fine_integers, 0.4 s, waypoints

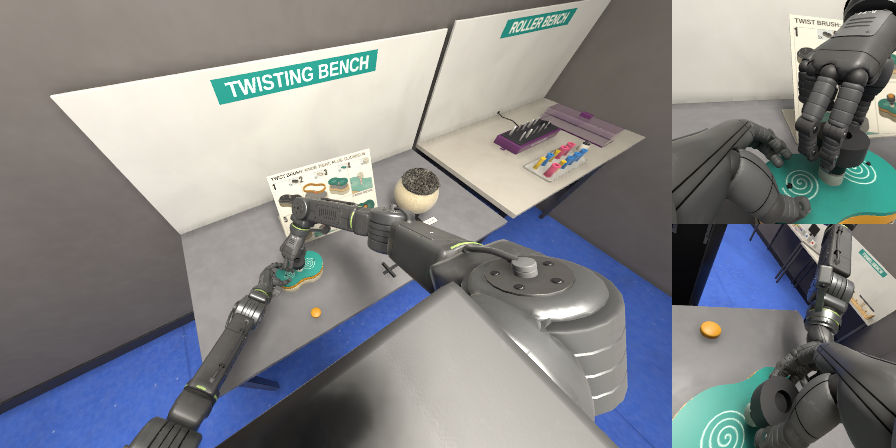R 501 -118 105, 0 0 -100, -43 90 0, 54, tips 13 6 105, 20 73 106, 5 73 106, -9 34 55, -18 33 49. L 502 -66 67, 9 -71 -70, -99 -3 -10, 41, tips 14 -12 105, 20 -67 105, 5 -66 105, -8 -34 56, -17 -33 50. Base. Head -31 52. Camera 115 -38 790, 53 -32 -79, -52 -85 0
50057,-11764,10536,-6980,30615,47,5442,1288,556,10466,2007,7250,10567,499,7267,10589,-860,3354,5516,-1829,3276,4914,50170,-6551,6737,17790,-18063,8462,4134,1371,-1232,10453,1973,-6655,10544,514,-6597,10541,-818,-3393,5553,-1747,-3264,5011,0,0,0,-5459,9071

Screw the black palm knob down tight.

50100,-11827,10510,-6733,30705,51,4685,1287,957,10466,2007,6950,10567,498,6767,10589,-880,3393,5482,-1723,3275,5026,50097,-6463,5783,17884,-18109,8316,4637,277,-807,10381,1974,-6684,10542,294,-6908,10648,-905,-3396,5563,-1714,-3266,5012,3,7,5,-5449,9070
